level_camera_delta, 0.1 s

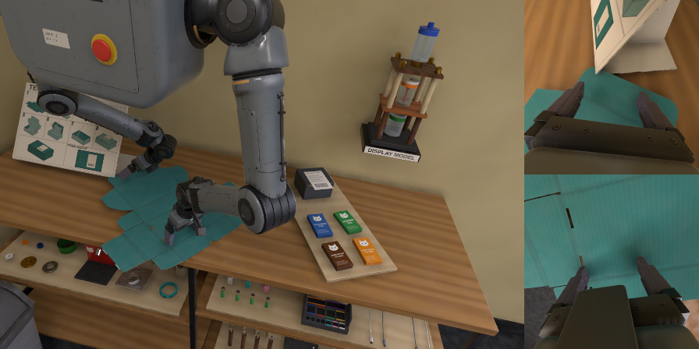R -177 818 805, -19 97 18, 68 0 73, 90. L -418 787 1084, -69 70 19, 40 15 90, 94. Base. Camera 836, 6 57 82, 99 -10 0

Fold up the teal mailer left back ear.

R500505500500501500501 L500500500500500500500 B500500500
